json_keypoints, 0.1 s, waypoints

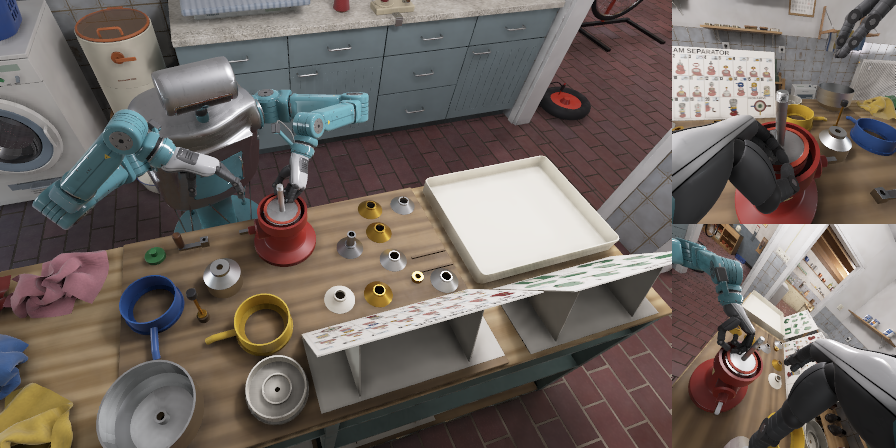R 558 -121 1095, 11 13 -99, 64 75 17, 96, tips 15 -12 123, 21 106 124, 4 106 125. L 547 37 958, -15 -67 -73, -98 17 5, 0, tips 18 -35 106, 19 -53 108, 7 -44 69. Base. Camera 1196 -289 1767, -47 40 -79, 60 80 4
{"right": {"points": [544.9, -137.0, 1213.0, 521.0, -164.7, 1084.8, 594.7, -77.4, 1104.7], "thumb": [15.0, -12.0, 123.1], "index": [21.2, 105.7, 124.2], "middle": [4.1, 106.3, 125.3]}, "left": {"points": [565.7, 117.3, 1045.5, 537.6, 38.8, 958.6, 557.2, 35.3, 957.7], "thumb": [18.3, -35.2, 106.3], "index": [19.0, -52.6, 108.1], "middle": [6.5, -43.5, 68.6]}, "base": [0.0, 0.0, 0.000]}

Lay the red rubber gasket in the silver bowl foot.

{"right": {"points": [545.5, -137.2, 1213.4, 521.6, -164.9, 1085.3, 595.3, -77.6, 1105.1], "index": [21.2, 105.6, 124.3]}, "left": {"points": [566.1, 116.2, 1046.7, 536.1, 38.9, 959.0, 560.1, 34.6, 958.0], "thumb": [17.8, -29.8, 106.2], "index": [18.0, -60.0, 108.1], "middle": [6.5, -43.5, 69.6]}}
